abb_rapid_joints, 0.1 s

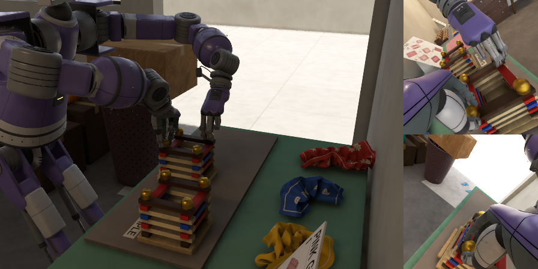R joints 119 41 -109 110 109 -41 -37, 415 -25 139, 0 -1 -100, -8 100 -1, 17, tips 16 31 124, 25 63 125, 6 64 125, -10 41 58. L joints 112 41 -101 90 116 -50 -49, 515 79 139, 0 0 -100, -8 100 0, 17, tips 17 -32 124, 24 -63 125, 5 -64 125, -10 -41 58. Torso joints 445. Base. Camera 922 -1007 634, -34 85 -39, 93 37 1
T_ROB_R: MoveAbsJ [118.8,40.5,-109.5,110.4,109.2,-41.5,-37.2], vmax, fine, tool0;
T_ROB_R: g_MoveTo 17.0;
T_ROB_R: Set_thumb [16.2,31.4,123.7];
T_ROB_R: Set_index [24.6,62.6,125.3];
T_ROB_R: Set_middle [5.6,64.1,125.3];
T_ROB_R: Set_ring [-9.8,40.9,57.7];
T_ROB_L: MoveAbsJ [112.4,41.1,-100.7,89.6,116.1,-50.2,-49.2], vmax, fine, tool0;
T_ROB_L: g_MoveTo 16.8;
T_ROB_L: Set_thumb [16.7,-31.9,124.1];
T_ROB_L: Set_index [24.3,-63.5,125.4];
T_ROB_L: Set_middle [5.3,-63.8,124.8];
T_ROB_L: Set_ring [-10.1,-41.5,58.0];
Set_torso [444.5];
Set_base [0.0,0.0,0.0];

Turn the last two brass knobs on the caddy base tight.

T_ROB_R: MoveAbsJ [128.1,39.8,-121.5,116.5,96.2,-29.0,-10.3], vmax, fine, tool0;
T_ROB_R: g_MoveTo 1.9;
T_ROB_R: Set_thumb [17.9,54.7,114.3];
T_ROB_R: Set_index [21.9,49.3,120.6];
T_ROB_R: Set_middle [5.4,50.3,119.5];
T_ROB_R: Set_ring [-9.8,41.1,57.2];
T_ROB_L: MoveAbsJ [109.7,36.7,-96.6,80.8,121.9,-61.8,-67.4], vmax, fine, tool0;
T_ROB_L: g_MoveTo 1.8;
T_ROB_L: Set_thumb [16.8,-56.0,114.1];
T_ROB_L: Set_index [21.7,-49.4,120.5];
T_ROB_L: Set_middle [5.2,-51.3,119.4];
T_ROB_L: Set_ring [-10.1,-42.1,56.0];
Set_base [-0.1,0.0,0.0];
